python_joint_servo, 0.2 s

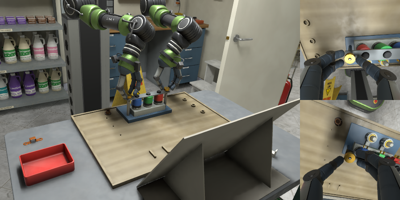R joints -20 26 65 -37 -89 -93, 613 -88 121, -3 5 -100, -40 92 6, 26, tips 0 -22 145, 12 20 147, -12 21 146. L joints -7 27 62 39 -91 88, 614 84 120, 0 1 -100, -16 -99 -1, 23, tips 0 21 145, 12 -20 146, -12 -19 146. Torso joints 842. Base. Camera 1354 -479 523, -74 49 -45, 52 85 7
right.servo_j([-0.350, 0.452, 1.131, -0.638, -1.546, -1.629])
right.gripper.move(0.026)
right.move_thumb(0.000, -0.022, 0.145)
right.move_index(0.012, 0.020, 0.147)
right.move_middle(-0.012, 0.021, 0.146)
left.servo_j([-0.130, 0.476, 1.082, 0.685, -1.583, 1.540])
left.gripper.move(0.023)
left.move_thumb(0.000, 0.021, 0.145)
left.move_index(0.012, -0.020, 0.146)
left.move_middle(-0.012, -0.019, 0.146)
torso.move(0.842)
base.move(0.000, 0.000, 0.000)

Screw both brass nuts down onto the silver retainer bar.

right.servo_j([-0.330, 0.357, 1.273, -0.536, -1.268, -2.115])
right.gripper.move(0.027)
right.move_thumb(0.000, -0.023, 0.145)
right.move_index(0.012, 0.022, 0.147)
left.servo_j([-0.150, 0.346, 1.282, 0.593, -1.259, 2.062])
left.gripper.move(0.028)
left.move_thumb(0.000, 0.023, 0.145)
left.move_index(0.012, -0.021, 0.147)
left.move_middle(-0.012, -0.022, 0.146)
